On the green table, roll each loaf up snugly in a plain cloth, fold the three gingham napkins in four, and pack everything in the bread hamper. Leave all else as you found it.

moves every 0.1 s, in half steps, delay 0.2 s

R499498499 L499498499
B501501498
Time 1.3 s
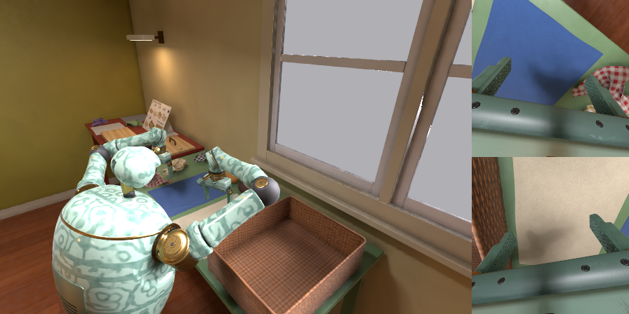C525 R478663478499600501416499555110e520611419 L401665544500600500417500555110e332629532

B504504492
R500500500 L500500500 B508508483
B512513475
B515516469
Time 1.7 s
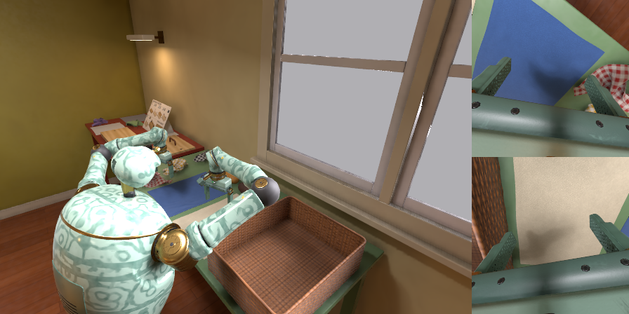C525 R478663478499600501417499556110e520611419 L403665545500600500417500556110e333629533

B517518464
B519520459
B521521457
B521521457
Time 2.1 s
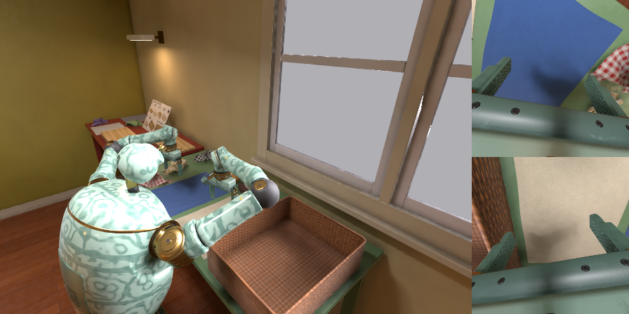C525 R483663479499600501423499564110e519611416 L416665553500600500423500564110e343629546

B521521458
B519520460
B517517465
B514514471
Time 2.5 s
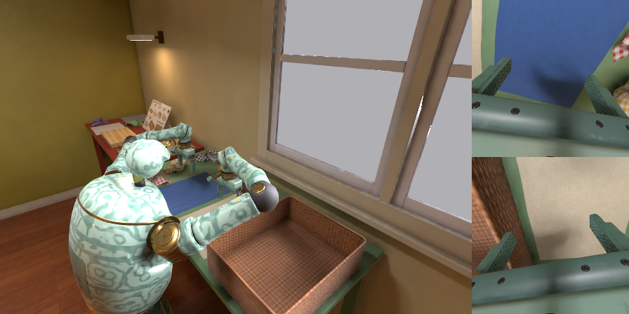C525 R491663478500600501432499573110e518611411 L433665561500600500432500574110e360629564

B510511479
B506507486
hold
hold
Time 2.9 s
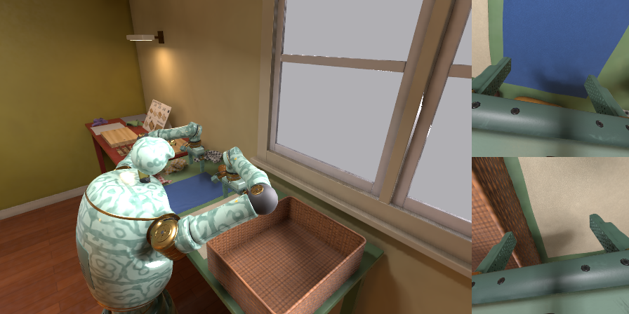C525 R495663478499600501438499578110e517611408 L444665564500600500439500579110e373629574

hold
hold
hold
R505500507501508501500 L506498505500508500500
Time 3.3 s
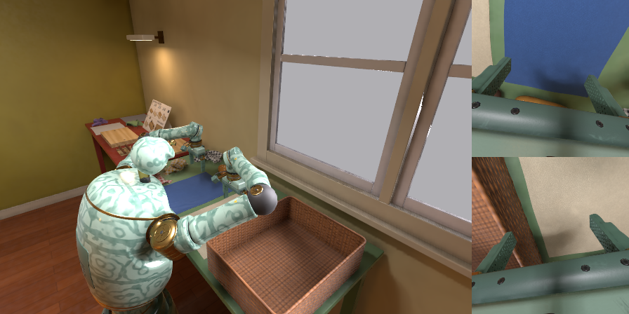C525 R495663477500600501438499579110e516611408 L444665564500600500439500579110e375629575

R509498514503518503500 L515498514503518500500
R515500522504524504500 L522500520503526500500
R517500529506528505497 L525502523503532500497
R518500533509532505500 L527502527504534498500
